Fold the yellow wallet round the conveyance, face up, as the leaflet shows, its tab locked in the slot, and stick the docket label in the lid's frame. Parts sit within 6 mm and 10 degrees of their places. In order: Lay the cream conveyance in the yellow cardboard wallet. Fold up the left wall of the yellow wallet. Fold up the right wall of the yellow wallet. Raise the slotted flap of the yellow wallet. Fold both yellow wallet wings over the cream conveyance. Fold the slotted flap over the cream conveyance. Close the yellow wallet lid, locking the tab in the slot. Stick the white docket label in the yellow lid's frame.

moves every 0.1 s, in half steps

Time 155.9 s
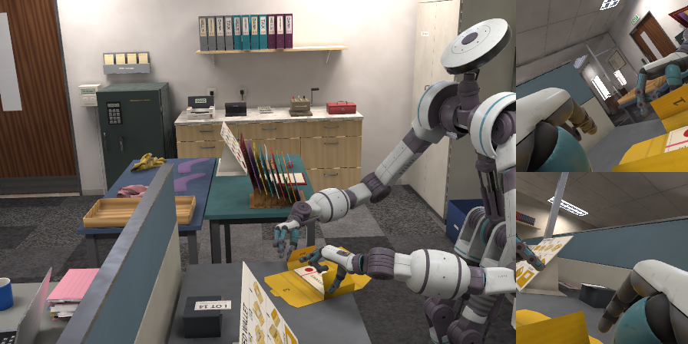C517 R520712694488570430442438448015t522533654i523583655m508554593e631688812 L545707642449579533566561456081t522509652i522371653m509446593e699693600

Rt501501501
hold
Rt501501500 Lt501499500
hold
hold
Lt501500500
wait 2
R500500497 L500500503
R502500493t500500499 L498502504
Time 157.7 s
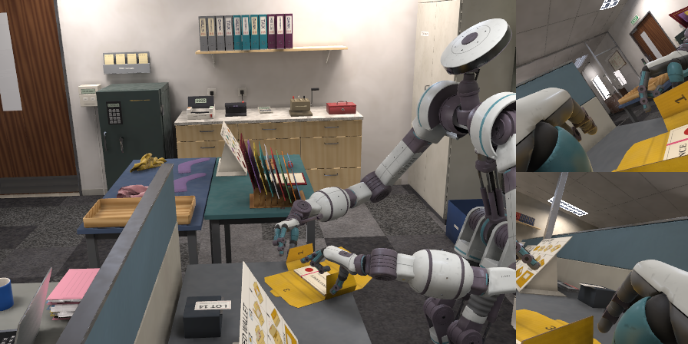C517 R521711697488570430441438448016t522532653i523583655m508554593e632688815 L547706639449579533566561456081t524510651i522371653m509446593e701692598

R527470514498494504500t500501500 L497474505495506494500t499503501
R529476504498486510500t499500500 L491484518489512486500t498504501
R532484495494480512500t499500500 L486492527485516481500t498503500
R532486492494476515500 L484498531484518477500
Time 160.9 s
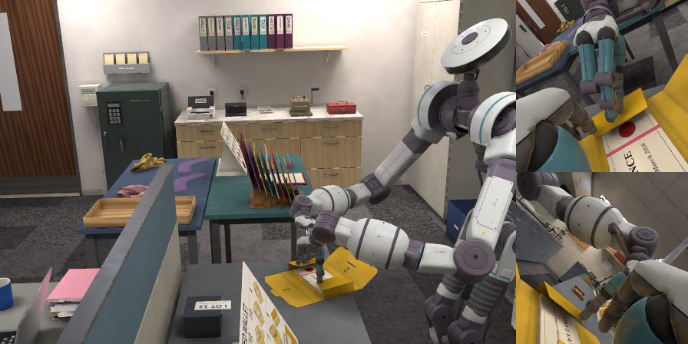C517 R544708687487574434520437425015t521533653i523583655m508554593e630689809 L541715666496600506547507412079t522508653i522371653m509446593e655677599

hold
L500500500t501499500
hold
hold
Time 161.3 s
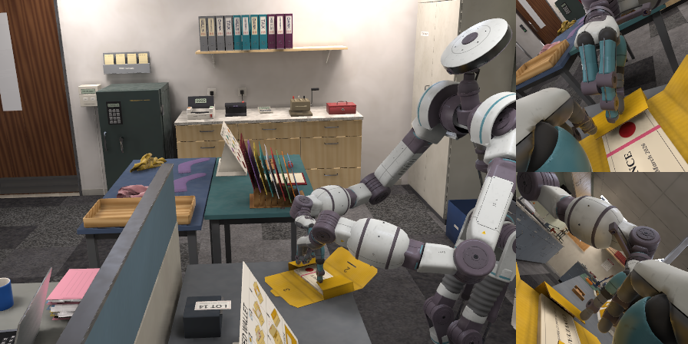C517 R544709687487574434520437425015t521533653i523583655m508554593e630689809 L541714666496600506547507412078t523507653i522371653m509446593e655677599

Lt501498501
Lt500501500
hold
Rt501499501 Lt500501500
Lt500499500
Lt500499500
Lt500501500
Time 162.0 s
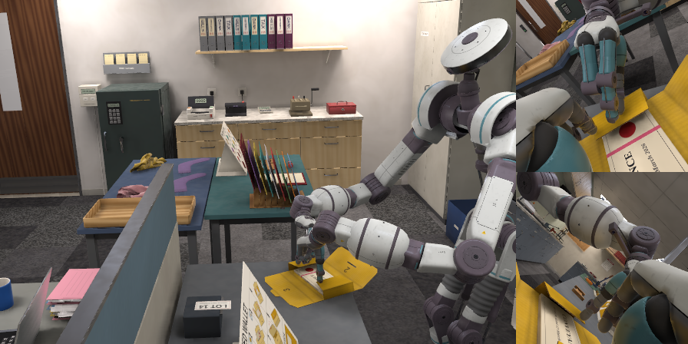C517 R544709687487574434520437425015t521533654i523583655m508554593e630689809 L541714666496600506547507412078t522507653i522371653m509446593e655677599

Lt500499500
Lt500499500
Rt500499500 Lt501500500
hold
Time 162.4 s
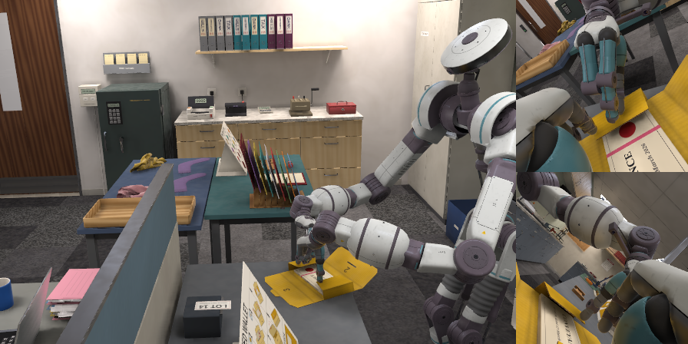C517 R544709687487574434520437425015t521533654i523583655m508554593e630689809 L541714666496600506547507412078t522507653i522371653m509446593e655677599

Lt500500501
Lt500499500
Rt500499499 Lt500501500
Lt500502499
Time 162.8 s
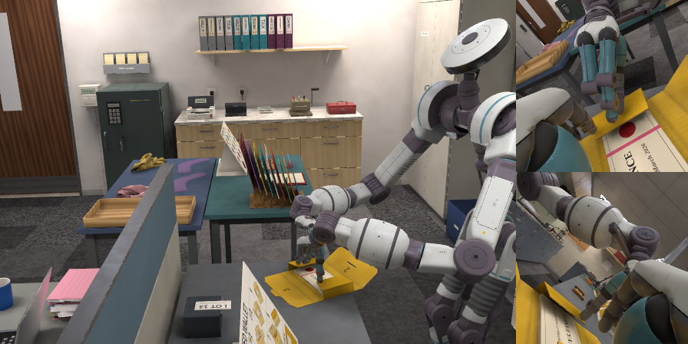C517 R544709687487574434520437425015t521533653i523583655m508554593e630689809 L541714666496600506547507412078t522507653i522371653m509446593e655677599

Lt500501499
hold
Rt501499500 Lt500499500
hold
Rt501499501
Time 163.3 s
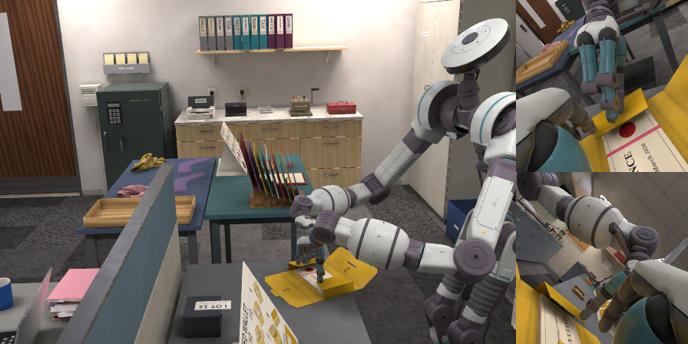C517 R544709687487574434520437425016t521532653i523583655m508554593e630689809 L541714666496600506547507412079t522507652i522371653m509446593e655677599

hold
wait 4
Lt500499501
Lt499500500
Lt500501500
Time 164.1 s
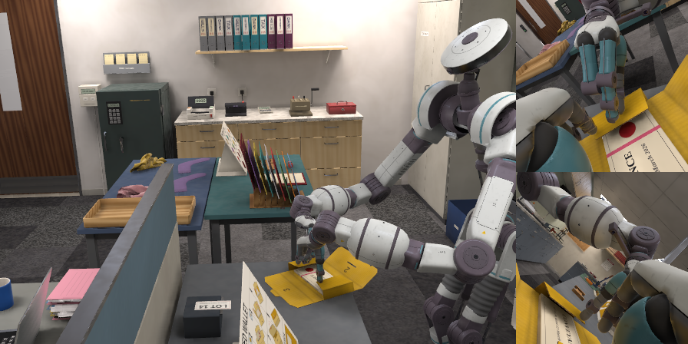C517 R544708687487574434520437425016t522532653i523583655m508554593e630689809 L541714666496600506547507412079t522507653i522371653m509446593e655677599

hold
Lt500500499
hold
Lt500501499
hold
Rt501500500
Rt501500500
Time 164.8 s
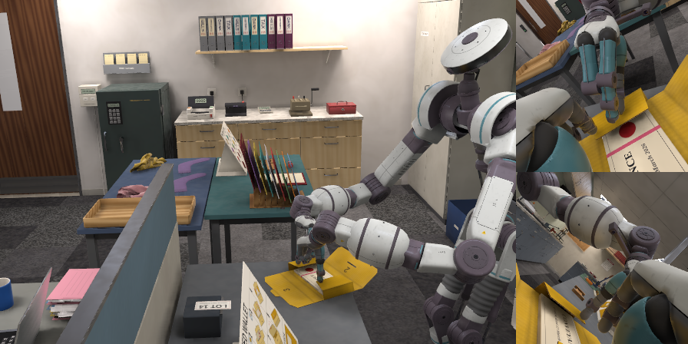C517 R544709687487574434520437425016t522532653i523583655m508554593e630689809 L541714666496600506547507412079t522508652i522371653m509446593e655677599

Rt500500501
Rt499500500
hold
hold
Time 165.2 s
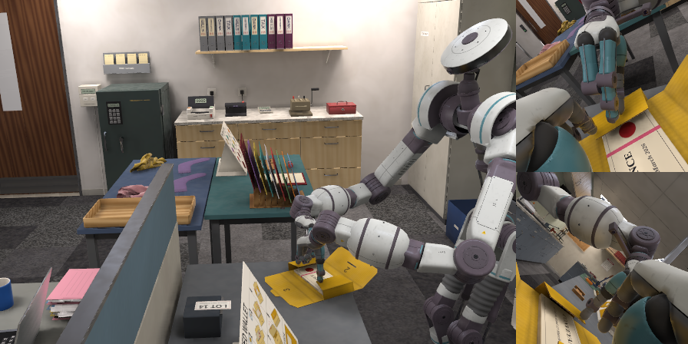C517 R544708687487574434520437425015t521533653i523583655m508554593e630689809 L541714666496600506547507412079t522508652i522371653m509446593e655677599

Rt500499500
hold
hold
hold
hold
hold
hold
Rt501499500
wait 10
R502504499 L500504497503502500500
R502508496 L502506496
R502510493 L502508493504502502500t499501500
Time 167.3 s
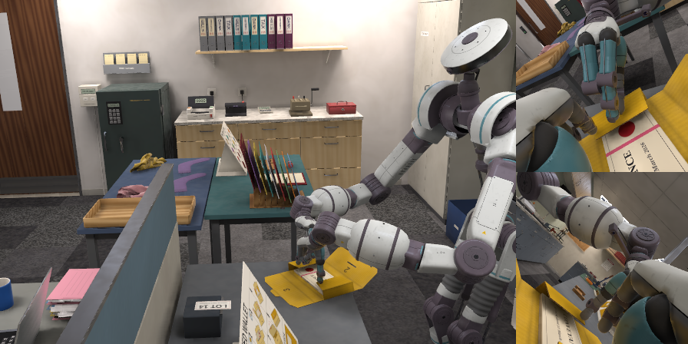C517 R544709687488574434520437425015t521533653i523583655m508554593e630689809 L541715666497600507547508412079t522508652i522371653m509446593e655678599

R504510492 L502506493505504503500
R504512492t500499500 L504508492505504503500
R503512495 L502510493504502502500
R503510495e500500500 L502510493504500502500
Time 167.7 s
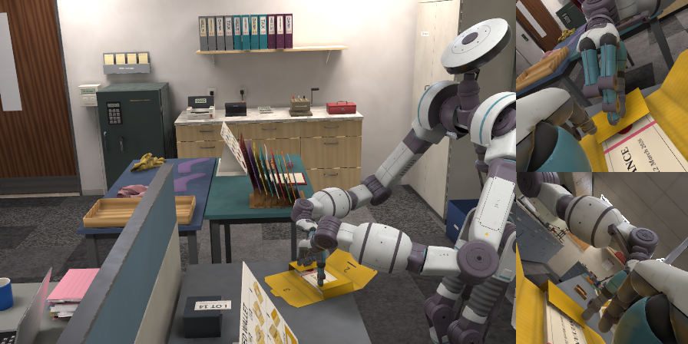C517 R545712685488574434520437425015t522533653i523583655m508554593e631690808 L541717665495599510545512411080t522508652i522371653m509446593e657678599

R501508494 L501508494504500502500
R500506497
L500508497
hold
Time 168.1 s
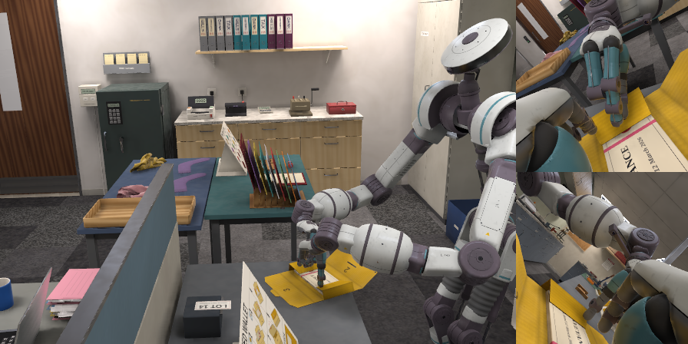C517 R545713685487574434520437425015t521533653i523583655m508554593e631690808 L541717664494599511545513411079t522507652i522371653m509446593e658679598

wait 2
Rt500499501
R497500497
hold
Rt500499500 Lt500501500
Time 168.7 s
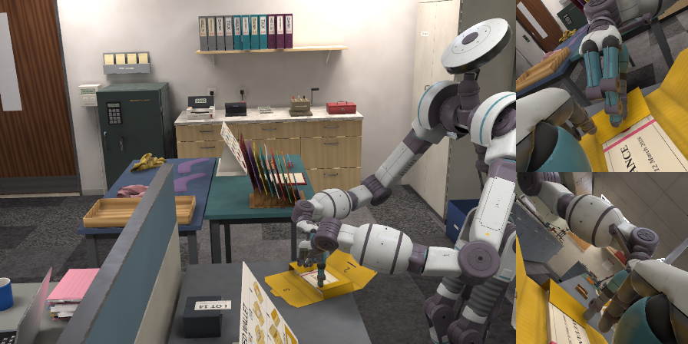C517 R545713685487574434520437425016t521533654i523583655m508554593e631690808 L541717664494599511545512411079t522507652i522371653m509446593e658679598

hold
hold
hold
Lt501502499
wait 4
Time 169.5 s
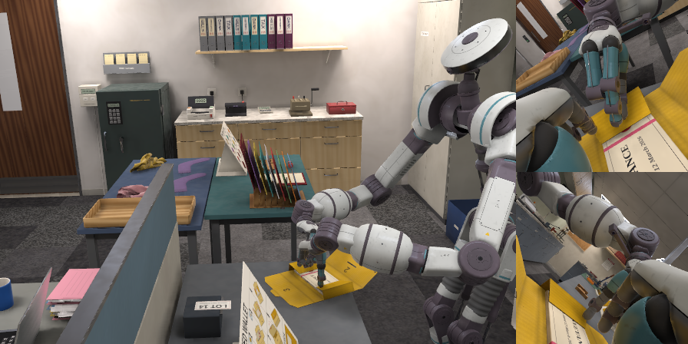C517 R545713685487574434520437425016t521532654i523583655m508554593e631690808 L541717664494599511545512411079t523507651i522371653m509446593e658679598

hold
Lt502501500
hold
hold
Rt500500499
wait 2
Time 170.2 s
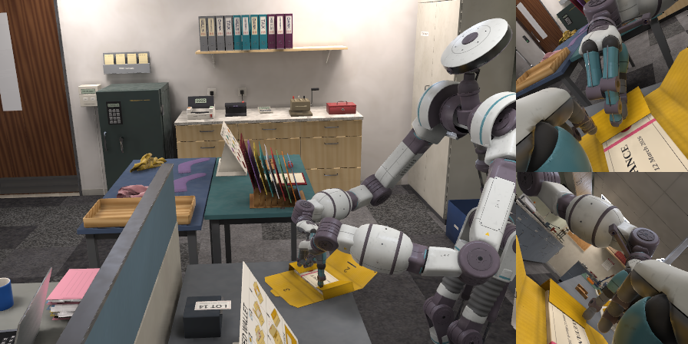C517 R545713685487574434520437425015t521533653i523583655m508554593e631690808 L541717664494599511544512411079t523507651i522371653m509446593e658678598

hold
Lt502502500
hold
Rt499499501
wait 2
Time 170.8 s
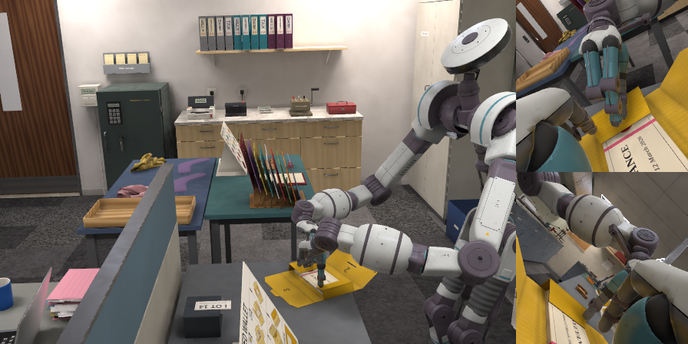C517 R545713685487574434520437425015t521533653i523583655m508554593e631690808 L541717664494599511544513411079t523507652i522371653m509446593e658678598

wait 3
Rt500498501
hold
Rt500498500
Lt502502500
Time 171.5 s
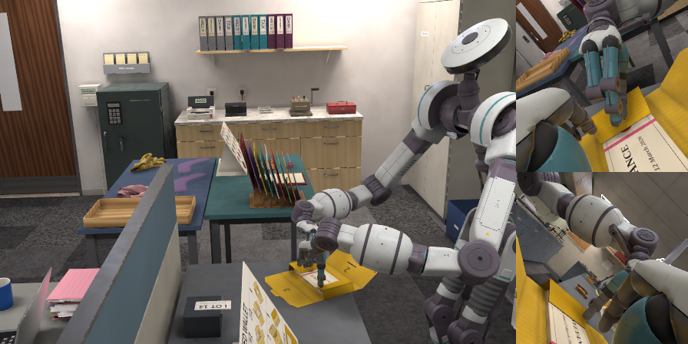C517 R545713685487574434520437425016t521532654i523583655m508554593e631690808 L541717664494599511544513411079t523507652i522371653m509446593e658678598

hold
hold
Rt500499500
hold
Rt501500500
Lt503502500
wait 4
Lt502502499
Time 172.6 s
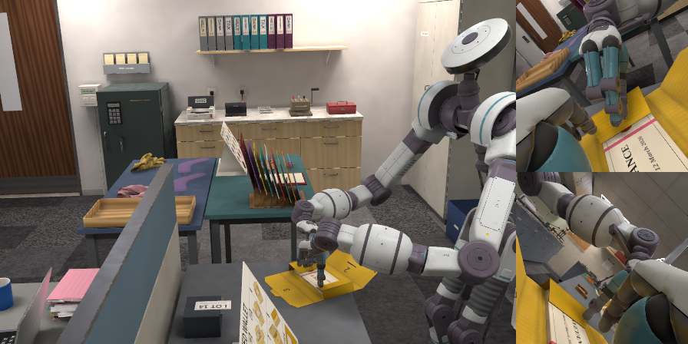C517 R545713685487574434520437425016t521532653i523583655m508554593e631690808 L541717664494599511544512411078t524507652i522371653m509446593e658678598

hold
hold
Lt505502500
Lt503502500
hold
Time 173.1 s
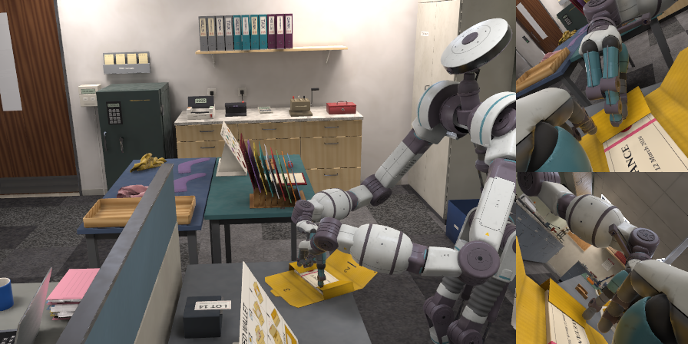C517 R545713685487574434520437425016t522533653i523583655m508554593e631690808 L541717664494599511544513411079t524508652i522371653m509446593e658678598

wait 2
L503506497
R499502498 L503504495
R499504498 L505500493
L504498492
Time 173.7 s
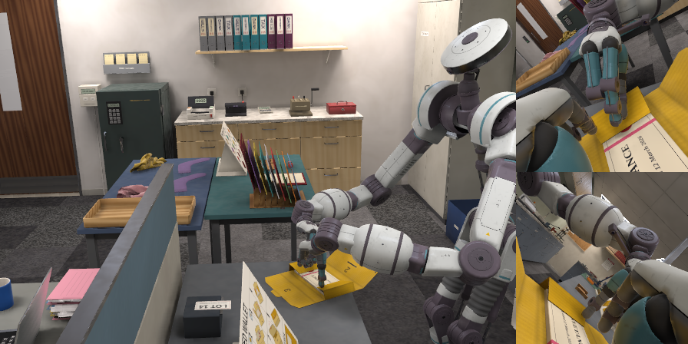C517 R545713685487574434520437425015t522533653i523583655m508554593e630690807 L542717663494599511544513411079t525508652i522371653m509446593e658678598

R500502500t499500501 L504498492
L504498492t500501500
L504500492
Rt499499500 L504500492t499501500
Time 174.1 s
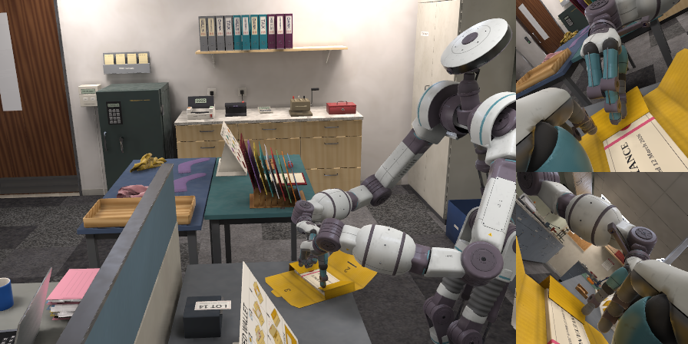C517 R545713685487574434520437425015t521533654i523583655m508554593e631690807 L542716661494599512545513412079t526508652i522371653m509446593e660678597

L502502493
L502502493
Rt500498499
Lt498501499
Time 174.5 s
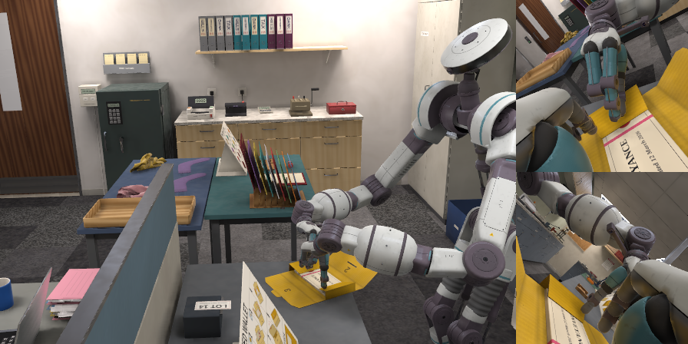C517 R545713685487574434520437425015t521533653i523583655m508554593e631690807 L543716660494599512545513412079t526508652i522371653m509446593e660678596

hold
hold
hold
hold
R501502502
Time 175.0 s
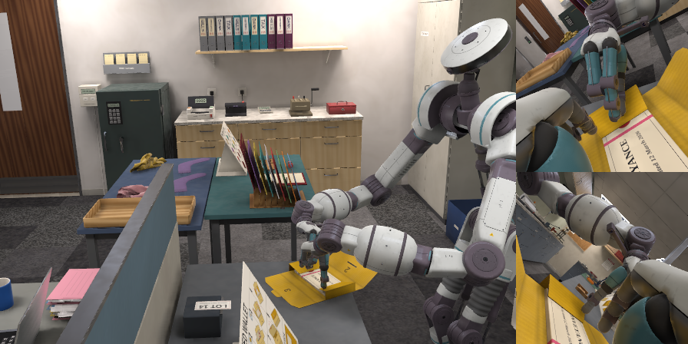C517 R545713684487574434520437425015t521533653i523583655m508554593e631690807 L543716660494599512545513412079t524508651i522371653m509446593e660678596

Rt500499501
Lt499501500
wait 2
Lt499500500
hold
Rt501498500
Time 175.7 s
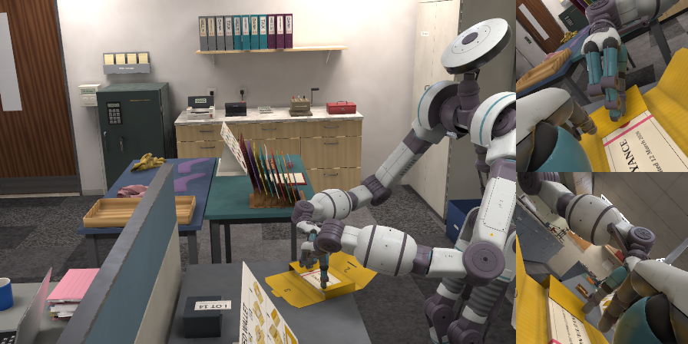C517 R545713685487574434520437425015t521533653i523583655m508554593e631690807 L543716660494599512545513412080t523508652i522371653m509446593e660678596

Lt498501500
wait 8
Rt501498501
hold
hold
hold
L500502500
hold
Lt498500500
hold
hold
hold
Rt502498500
hold
hold
hold
hold
Rt500497500
hold
hold
